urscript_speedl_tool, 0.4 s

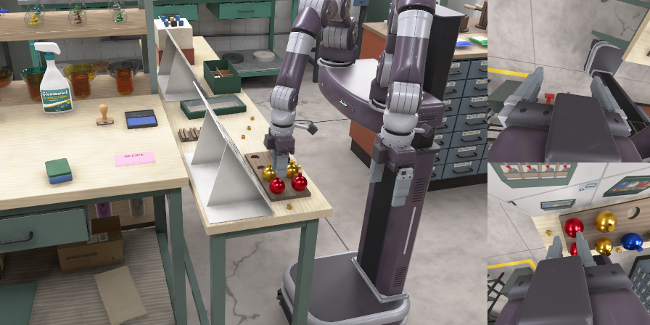R 122 744 1281, 0 100 0, -26 0 96, 30. L 345 616 984, 0 100 0, -27 0 96, 94. Base. Camera 841, 1 49 87, 100 -2 0

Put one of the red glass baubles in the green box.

speedl(in_tool([-0.001, 0.004, 0.000, 0.00, 0.00, 0.00]), a=5) # right
rq_move(174) # right
speedl(in_tool([0.000, 0.000, 0.000, 0.00, 0.00, 0.00]), a=5) # left
rq_move(0) # left
set_base([0.000, 0.000, 0.000])
